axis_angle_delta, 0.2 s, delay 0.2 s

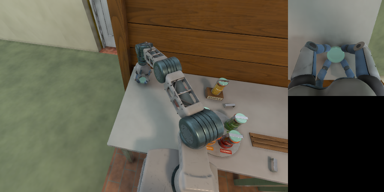R 656 341 20, 0 0 -100, 68 73 0, 51, tips 0 -35 157, 34 0 157, 0 35 157, -36 0 157. Base. Camera 10 180 755, 56 13 -82, 23 -97 0

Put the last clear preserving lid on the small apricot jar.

position: 0.0 -0.1 7.9; rotation: 0.47 -0.82 -0.34 0.1; gripper: 3.6; thumb: 0.0 0.6 -0.2; index: -1.1 0.0 -0.4; middle: 0.0 -1.1 -0.4; ring: 1.1 0.0 -0.4
base: 0.0 0.0 0.0
